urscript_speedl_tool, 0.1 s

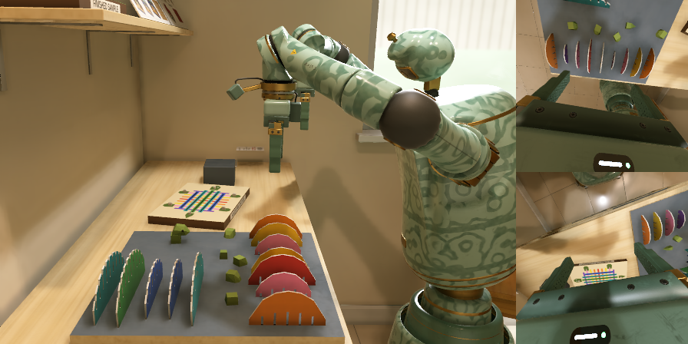R 129 200 1289, 0 100 0, -8 0 -100, 110. L 40 220 928, 0 100 0, 8 0 100, 110. Base. Camera 490, 0 26 97, 100 -2 0

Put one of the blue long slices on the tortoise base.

speedl(in_tool([0.002, 0.004, -0.005, 0.00, 0.00, 0.00]), a=5) # right
rq_move(93) # right
speedl(in_tool([-0.002, -0.004, -0.005, 0.00, 0.00, 0.00]), a=5) # left
rq_move(0) # left
set_base([0.000, 0.000, 0.00])
